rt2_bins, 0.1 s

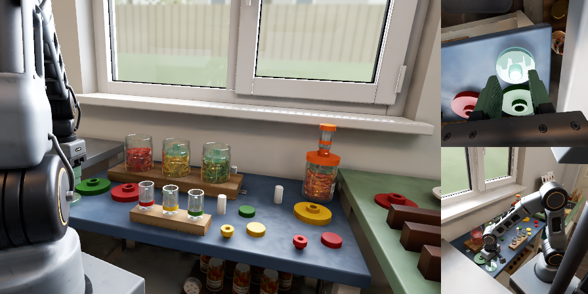R 294 237 60, 0 0 -100, -19 98 0, 38. Base. Camera -116 -356 338, 88 38 -27, 41 -91 5

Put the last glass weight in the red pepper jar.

0 128 128 120 128 128 128 167 128 128 128
